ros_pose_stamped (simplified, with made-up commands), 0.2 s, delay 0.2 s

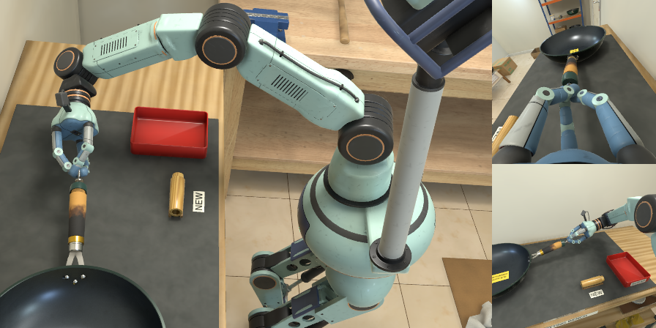R 566 171 140, -17 95 -26, 75 -5 -66, 6, tips 0 2 142, -12 6 139, -11 -13 144. Base. Camera 312 1032 1102, -7 -70 -72, -99 -4 13
pose: {position: {x: 0.5660, y: 0.1715, z: 0.1404}, orientation: {x: -0.697, y: -0.381, z: -0.193, w: 0.576}}
gripper: {position: 0.0057}
thumb: {thumb_x: 0.0000, thumb_y: 0.0018, thumb_z: 0.1424}
index: {index_x: -0.0119, index_y: 0.0063, index_z: 0.1393}
middle: {middle_x: -0.0112, middle_y: -0.0130, middle_z: 0.1436}
base: {forward: 0.0000, left: 0.0000, turn_left: 0.000}

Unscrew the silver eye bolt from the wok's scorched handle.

pose: {position: {x: 0.5661, y: 0.1714, z: 0.1402}, orientation: {x: -0.697, y: -0.381, z: -0.193, w: 0.576}}
gripper: {position: 0.0463}
thumb: {thumb_x: 0.0000, thumb_y: -0.0333, thumb_z: 0.1461}
index: {index_x: 0.0245, index_y: 0.0155, index_z: 0.1462}
middle: {middle_x: -0.0283, middle_y: 0.0168, middle_z: 0.1457}
base: {forward: 0.0000, left: -0.0001, turn_left: 0.000}
